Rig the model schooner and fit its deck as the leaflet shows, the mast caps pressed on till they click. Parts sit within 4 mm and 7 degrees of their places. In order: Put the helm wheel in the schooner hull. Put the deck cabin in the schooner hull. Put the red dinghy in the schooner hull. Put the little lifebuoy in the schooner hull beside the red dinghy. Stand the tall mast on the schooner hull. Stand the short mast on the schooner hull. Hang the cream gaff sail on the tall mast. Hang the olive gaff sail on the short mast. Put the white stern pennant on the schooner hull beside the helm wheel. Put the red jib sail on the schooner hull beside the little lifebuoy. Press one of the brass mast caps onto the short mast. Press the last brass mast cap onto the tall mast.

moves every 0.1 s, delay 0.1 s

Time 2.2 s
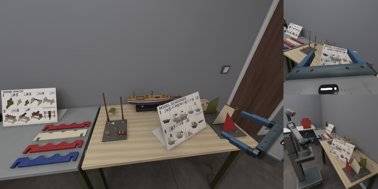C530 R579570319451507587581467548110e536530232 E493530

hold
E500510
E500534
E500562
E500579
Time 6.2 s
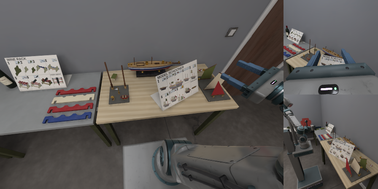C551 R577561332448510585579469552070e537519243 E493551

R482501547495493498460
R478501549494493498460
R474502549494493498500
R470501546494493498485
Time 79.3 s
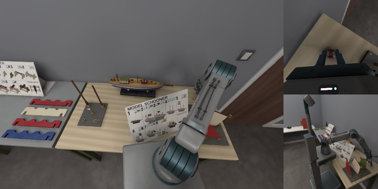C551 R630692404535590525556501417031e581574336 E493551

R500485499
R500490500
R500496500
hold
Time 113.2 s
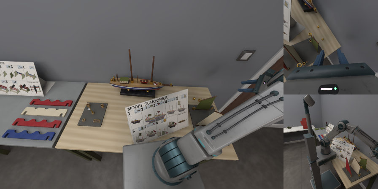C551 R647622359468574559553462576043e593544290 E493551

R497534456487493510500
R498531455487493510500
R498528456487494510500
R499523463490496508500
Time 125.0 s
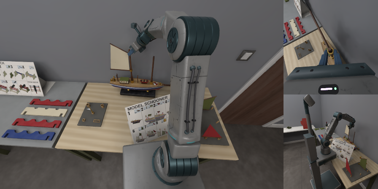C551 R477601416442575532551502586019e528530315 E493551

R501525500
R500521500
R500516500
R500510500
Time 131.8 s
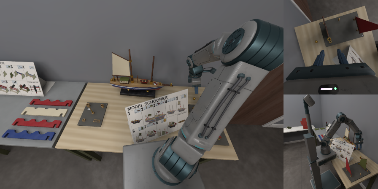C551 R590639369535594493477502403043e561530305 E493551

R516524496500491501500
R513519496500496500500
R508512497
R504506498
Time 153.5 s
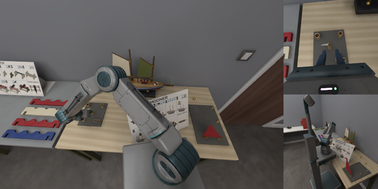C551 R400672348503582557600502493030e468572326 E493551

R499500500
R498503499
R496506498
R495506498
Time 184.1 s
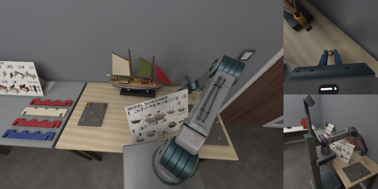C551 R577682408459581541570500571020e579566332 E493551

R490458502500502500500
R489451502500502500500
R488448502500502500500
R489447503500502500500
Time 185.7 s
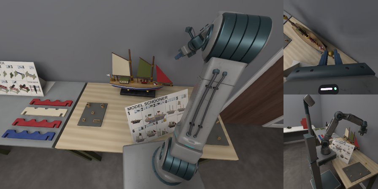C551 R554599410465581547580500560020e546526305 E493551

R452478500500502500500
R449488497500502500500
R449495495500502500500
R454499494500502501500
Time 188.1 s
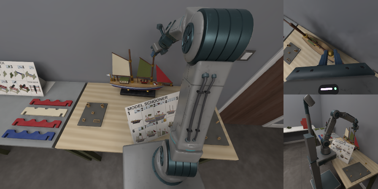C551 R516600413467581548583501555020e532523302 E493551

R500508500
R500508500
R500510499
R500512500
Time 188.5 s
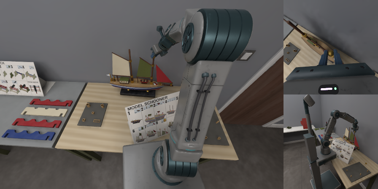C551 R516601413467581549584501555020e533524303 E493551

R500513500
R500511500
R500508501
R499504501
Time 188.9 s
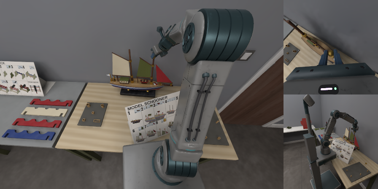C551 R517601413467580550584500555020e533523303 E493551

R499500500
R499497500
R500496500
hold
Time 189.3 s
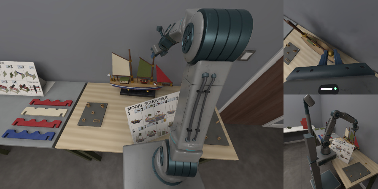C551 R516601413467581548584501555020e532523302 E493551

hold
hold
R500502499
R500503499500500500513
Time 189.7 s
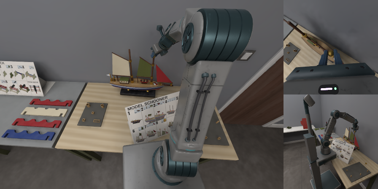C551 R516601413467581548583501555020e532523302 E493551

hold
R500501500
hold
hold
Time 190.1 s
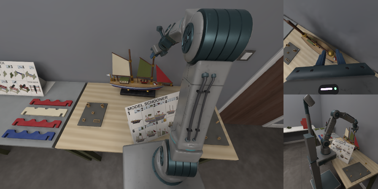C551 R516601413467581548583501555033e532523302 E493551

hold
R503492495
R507484491
R514477487500501500500
R521476487500503500500
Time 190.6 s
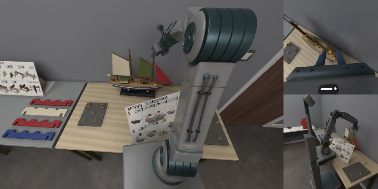C551 R518597411467581549584501555033e533522298 E493551

R533484492499505500500
R545493498499507500510
R553499502499509499500
R556501500499511499500
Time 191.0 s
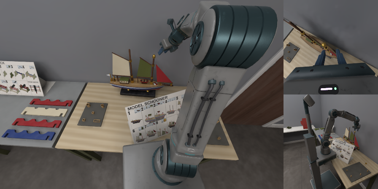C551 R531591408471581550587501549043e534521295 E493551

R557503497499512499500
R557508495499512500500
R556514493499512500500e514502503
R553520491499512499500
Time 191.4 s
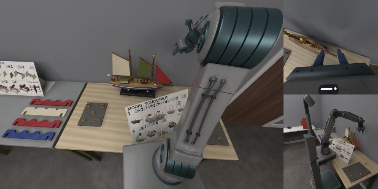C551 R558594406481583553595501532043e540522296 E493551

R549526490499513499500
R545532490499513499500
R540539489499513499500
R536543489499513500500
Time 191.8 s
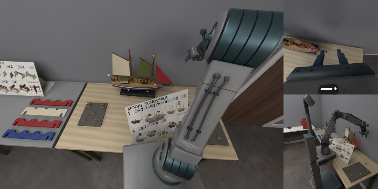C551 R579606402492583555599501513043e545524300 E493551

R531547489499513500500
R526550491499513499500
R522552491499512499500
R520552492499512500500
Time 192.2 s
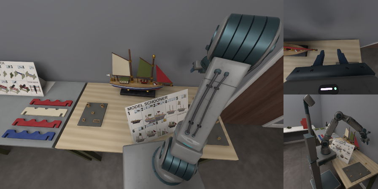C551 R592627398502584554600501494043e551528307 E493551

R520552492499513500500
R519553492499512500500
R518553491499511500500
R519553490499511500500
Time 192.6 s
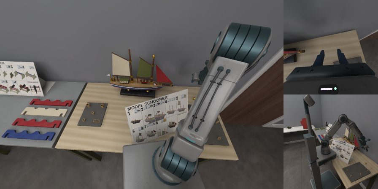C551 R600649395511585551597501476043e563537314 E493551

R518553490499511500500
R517552490499510500500e557536496
R516545492500508500500e551536494
R512536494500505500500e540532494
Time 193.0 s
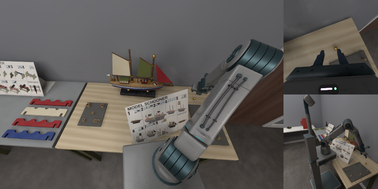C551 R608672390519586547592501461043e585551314 E493551

R507524496e527522495
R504515497e516514496
R503507498e508507498
R501504499e504504499
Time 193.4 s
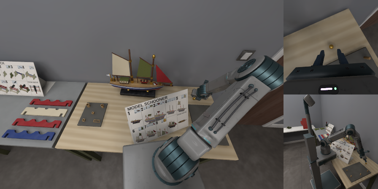C551 R611681389520586547591501458043e592558313 E493551

Re502502500
hold
hold
R502506503
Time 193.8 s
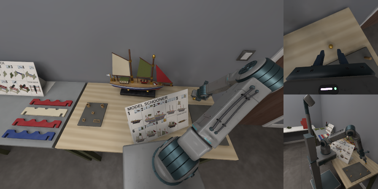C551 R612682389520586547591501458043e593559312 E493551

R504513507
R505518510
R505519510
R504518510
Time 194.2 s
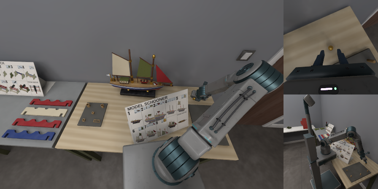C551 R613687392520586547591501458043e596565316 E493551

R504517510
R503514508
R502510505
R501504503
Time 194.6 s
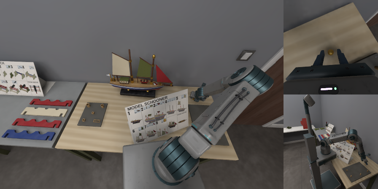C551 R615694395520586547591501458043e597571319 E493551

R500502501
hold
R500501500501500500485
hold
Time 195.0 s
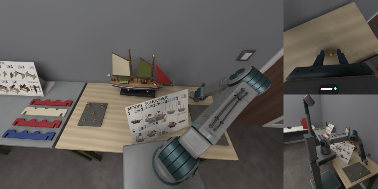C551 R615695396520586547591501458043e598572319 E493551

R501501500500500500500
hold
hold
hold
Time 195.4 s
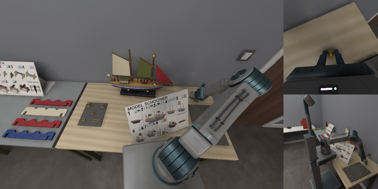C551 R615695396520586547591502458028e598572319 E493551

R501501500500500500472
hold
hold
hold
R500499500
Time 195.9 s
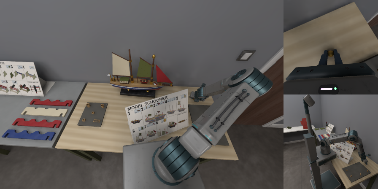C551 R615695396520586547591502459020e598572319 E493551

R500495500
R500489500
R500483500
R500482500
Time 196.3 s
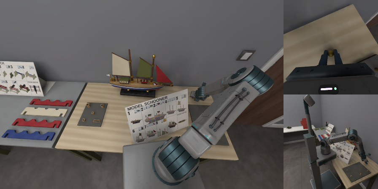C551 R615691396520586548591502459020e596568319 E493551

R499485500
R499489500
R500495500
hold
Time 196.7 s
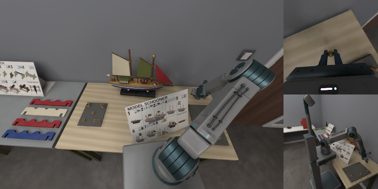C551 R615686396520586547591502459020e592564319 E493551

hold
hold
R496491502500499500500
R492481505500498500500
R487468508500496500500
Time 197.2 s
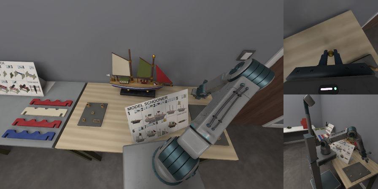C551 R614684397519586548591502460020e589561320 E493551

R483459510500495499500
R480451512500495499500
R478449512499494500500
R477448512499493500500e442472503
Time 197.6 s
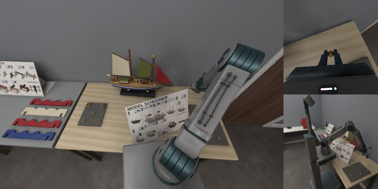C551 R606666401516586549594501467020e565546325 E493551

R478448512500493500500e456476494
R480449510500494500500
R478449511500493500500
R477449511500493500500
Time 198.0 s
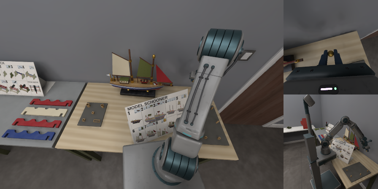C551 R598647405512586550597501475020e552539323 E493551

R478449509500493500500
R478450509499492500500
R476450509499492500500
R475450510500492500500
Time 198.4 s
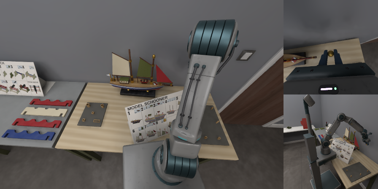C551 R587622410505586551599501488020e539530315 E493551

R473451510500493500500
R470454510500493501500
R466457511500492501500
R462461511500492500500
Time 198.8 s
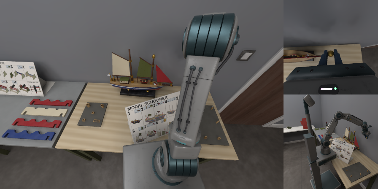C551 R574602414499586551600501499020e534527309 E493551

R457465511500492500500
R452470510500492500500
R450475509500492500500
R448481507500493500500
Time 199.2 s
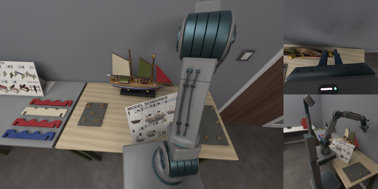C551 R555587418494586550599501511020e529525306 E493551

R445486506500493500500
R443491504500492501500
R443495502500492501500
R444498500500493500500
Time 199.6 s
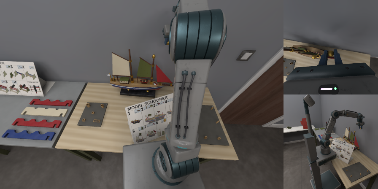C551 R532582420488586549598501522020e523525305 E493551

R443499497500493500500
R443500495500493500500
R444500493500493500500
R444500490500494501500
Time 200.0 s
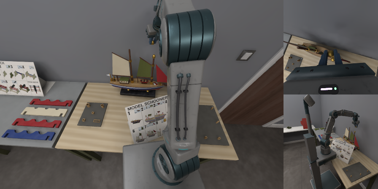C551 R510582419484586548595501531020e519525303 E493551

R445500488500494501500
R449500487500495500500
R456501488500497500500
R470507491
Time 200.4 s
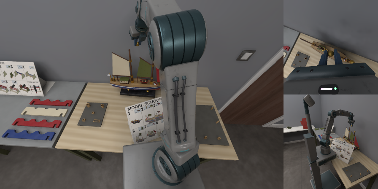C551 R485582414479586546592501539020e512524300 E493551

R484512494500499500500
R494511498
R498507500
R500504500
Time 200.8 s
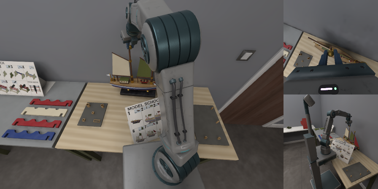C551 R478586412479586546592501540020e510525300 E493551

R501502500
R501501500
hold
hold
